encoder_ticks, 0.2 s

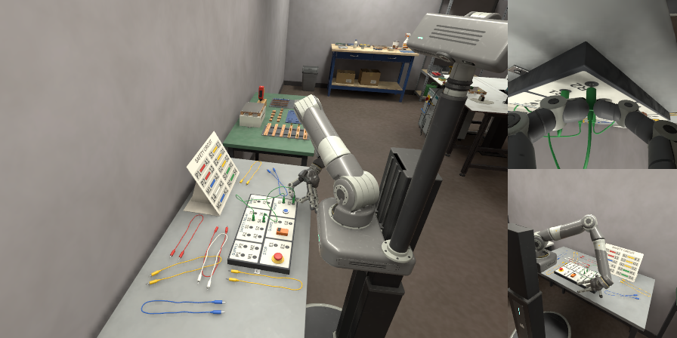R joints 58 61 -34 103 -89 -96 -57, 241 -387 918, 48 51 -71, -72 69 0, 4, tips 0 -16 158, 30 126 156, 0 11 161, -30 126 155. Torso joints 874. Base. Camera 303 886 1844, 10 -85 -51, -99 -13 2
2704,2738,1658,3216,1030,953,1399,4,0,-16,158,30,126,156,0,11,161,-30,126,155,874,0,0,2048

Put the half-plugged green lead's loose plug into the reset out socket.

2703,2738,1658,3216,1030,955,1398,2,0,-17,158,30,126,155,0,11,161,-30,126,156,874,0,0,2048
